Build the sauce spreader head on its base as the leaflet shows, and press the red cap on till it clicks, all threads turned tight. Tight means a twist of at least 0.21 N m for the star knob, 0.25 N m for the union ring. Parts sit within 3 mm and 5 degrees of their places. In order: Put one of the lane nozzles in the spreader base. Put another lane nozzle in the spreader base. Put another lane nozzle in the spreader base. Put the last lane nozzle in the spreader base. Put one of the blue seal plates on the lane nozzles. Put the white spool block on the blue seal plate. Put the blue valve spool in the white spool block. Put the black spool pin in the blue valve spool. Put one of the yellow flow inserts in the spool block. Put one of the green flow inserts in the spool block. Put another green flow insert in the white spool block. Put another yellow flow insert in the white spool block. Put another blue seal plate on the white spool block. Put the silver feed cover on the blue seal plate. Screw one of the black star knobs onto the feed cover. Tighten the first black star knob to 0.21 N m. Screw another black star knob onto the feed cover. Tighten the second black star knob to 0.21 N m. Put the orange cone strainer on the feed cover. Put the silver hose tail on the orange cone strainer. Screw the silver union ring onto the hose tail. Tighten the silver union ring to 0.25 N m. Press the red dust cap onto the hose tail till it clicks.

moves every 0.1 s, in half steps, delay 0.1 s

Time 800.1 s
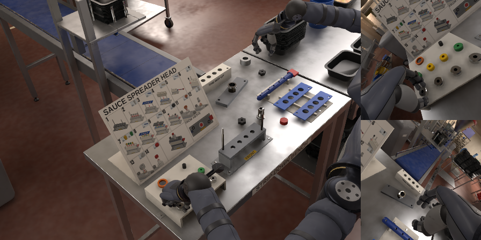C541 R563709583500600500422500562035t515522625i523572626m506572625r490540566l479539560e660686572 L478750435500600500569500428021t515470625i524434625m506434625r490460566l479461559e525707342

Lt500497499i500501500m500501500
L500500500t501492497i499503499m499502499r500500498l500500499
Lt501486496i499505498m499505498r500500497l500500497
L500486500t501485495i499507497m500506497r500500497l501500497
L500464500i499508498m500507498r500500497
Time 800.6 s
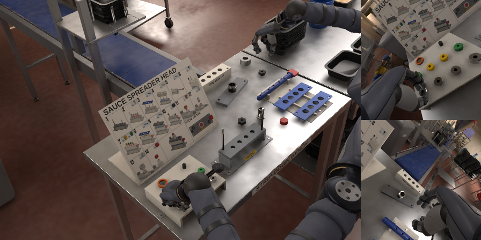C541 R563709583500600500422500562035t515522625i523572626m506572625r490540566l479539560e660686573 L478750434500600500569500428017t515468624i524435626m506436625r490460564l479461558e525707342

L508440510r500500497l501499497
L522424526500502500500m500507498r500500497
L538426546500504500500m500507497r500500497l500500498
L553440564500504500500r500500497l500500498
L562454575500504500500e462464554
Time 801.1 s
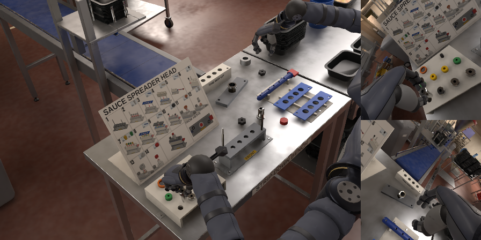C541 R563709583500600500422500562035t515522625i523572626m506572625r490540566l479539560e660686573 L481736438500600500569501427016t515467624i524436626m506436625r490460560l479460554e521704346

L566462580499506498500
L567466580499506498500t502486496r500499498l500499499
L567470580500506500500
L567472580
L568474582500504500500r499498499l500499499e472458587
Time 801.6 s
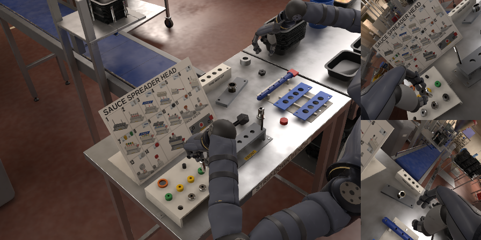C541 R563709583500600500422500562035t515522625i523572626m506572625r490540566l479539560e660686572 L499724461500600500565500424016t515467624i524436626m506436625r491459557l479459552e511695363

L568478582500506500500e479456589
L570480581500506500500e484458591
L570484581502506499500e490462595
L569486583502506499500e496464599
L569492583500506500500e501470602
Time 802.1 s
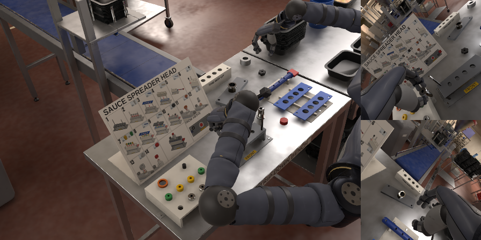C541 R563709584500600500422500562035t515522625i523572626m506572625r490540566l479539560e660686573 L516719480500600500561500421016t515467624i524436626m506436625r490458556l478458551e506684388

L571498583500506500500e508474604
L570506581e514480601
L567518580502504499500e519486599
L560538572502506499500
L548562557
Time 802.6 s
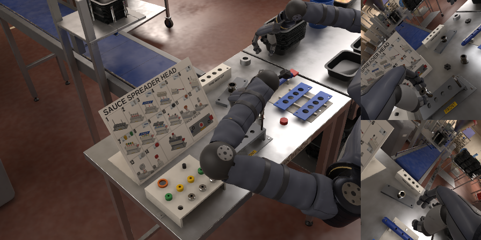C541 R563710584500600500422500562035t515522625i523572626m506572625r490540566l479539560e660686573 L537720505500600500557500418016t515467624i524436626m506436625r490458556l478458551e508677415

L530572536
L512564515
L502544499
L499522496500502500500
L499506498
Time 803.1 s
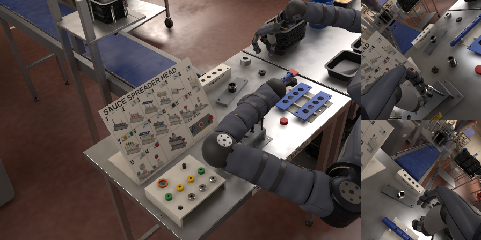C541 R563710584500600500422500562035t515522625i523572626m506572625r490540566l479539560e660686573 L544735514500600500556500417016t515467624i524436626m506436625r490458556l478458551e509684427

L500502500
hold
hold
hold
L501504497503500501500
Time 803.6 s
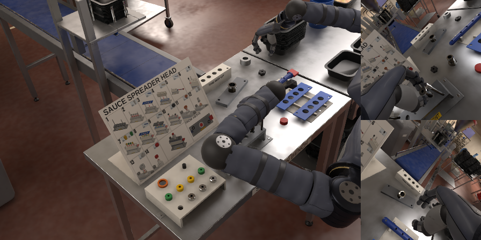C541 R563709584500600500422500562035t515522625i523572626m506572625r490540566l479539560e660686573 L544736513500600500555500417016t515467624i524436626m506436625r490458556l478458551e509685427

L502508495
Lt500487496r500499500
L499504498
L500514500e501500502
L500524500
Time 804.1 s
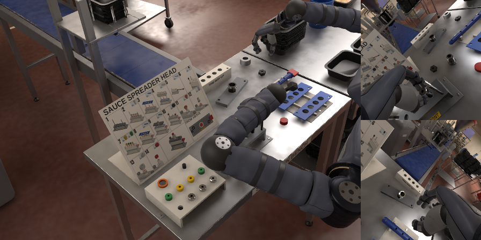C541 R563709584500600500422500562035t515522625i523572626m506572625r490540566l479539560e660686573 L544738513500600501555501417016t515467624i524436626m506436625r490457556l478458551e508685427

L500528500
L500530500
L500526500
L502520499
L500512500
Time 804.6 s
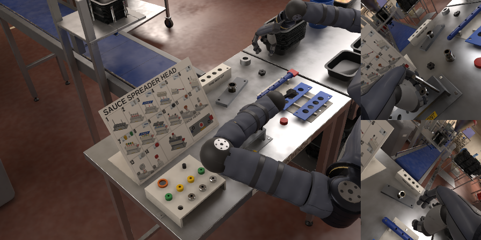C541 R563709584500600500422500562035t515522625i523572626m506572625r490540566l479539560e660686573 L544746513500600501555501417016t515467624i524436626m506436625r490457556l478458551e508688428

L499506498
L499502498
hold
hold
L500500500500498500500t501493499i499504499m500503499
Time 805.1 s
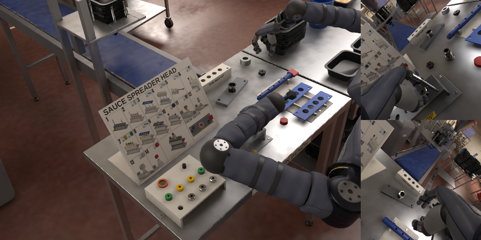C541 R563709584500600500422500562035t515522625i523572626m506572625r490540566l479539560e660686573 L544747513500600501555501417016t515467624i524436626m506436625r490457556l478458551e508689428

Lt500499500i500501500m500501500
Lt500501500i500498500m500498500
L500496500t500502500i500497500m500497500
L500476500t500503500i500496500m500496500
L499450498t500509500i500493500m500492500r500501502l500501501
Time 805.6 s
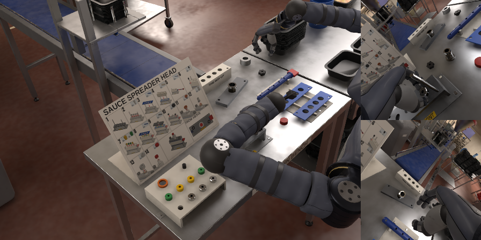C541 R563709584500600500422500562035t515522625i523572626m506572625r490540566l479539560e660686573 L544746513500600501556501417022t515470625i524433626m506434625r490457556l478458551e508689428

L495424491i500495500m500495500r500500504l501503503e507456478
L486410480m500497500r500502506l501502505
L468414459500498500500r500501503
L450432439500496500500r500500502l500500502
L439452426500494500500r500500502l500499503
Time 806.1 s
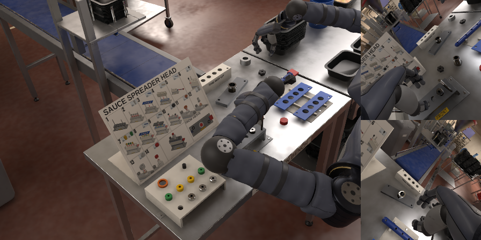C541 R563709584500600500422500562035t515522625i523572626m506572625r490540566l479539560e660686572 L540728509500600501556501417036t515478625i524428626m506428625r490459562l479461555e508680420

L434468420500494500500e489502400
L434480418498494501500r500500502l500500502e492510396
L431490417498494501500r500500502l500500501e497520399
L431496417497494499500e502526399
L431502417499494498500r500501501l501500501e508530399
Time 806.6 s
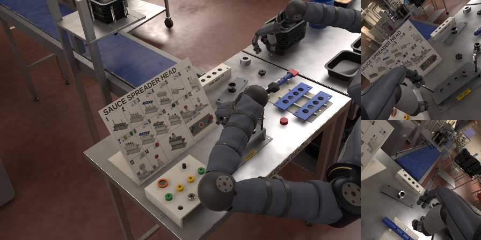C541 R563709584500600500422500562035t515522625i523572626m506572625r490540566l479539560e660686572 L521719485499600501561501421036t515479625i524428626m506428625r490459565l478460559e506682393

L431508417500494500500r500501501
L431514417498494501500
L434520418498494501500
L434524420498494501500
L435532421498494501500
